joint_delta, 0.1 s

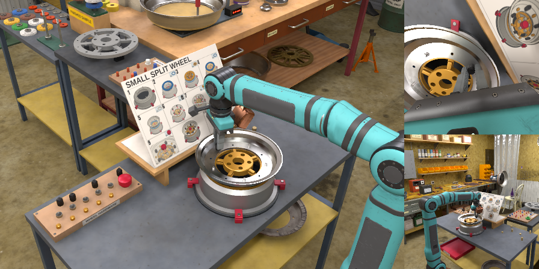R joints -17 -5 104 0 81 114, 579 157 108, 0 0 -100, 99 -12 0, 17. Base. Camera -378 736 986, 70 -38 -60, -46 -89 2

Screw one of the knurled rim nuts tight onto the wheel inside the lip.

R499501500500500877493 B500500500
